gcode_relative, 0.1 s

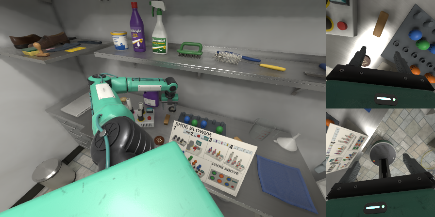R 499 -38 457, 0 0 -100, 0 -100 0, 110. L 403 645 213, 5 12 -99, 90 -44 -1, 72. Base. Head 65 40. Camera 91 80 756, 32 69 -65, 91 -42 0

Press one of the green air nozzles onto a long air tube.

T2 G91 G1 X19.0 Y-13.0 Z-3.8 A-0.5 B0.1 C-0.4 S71.5
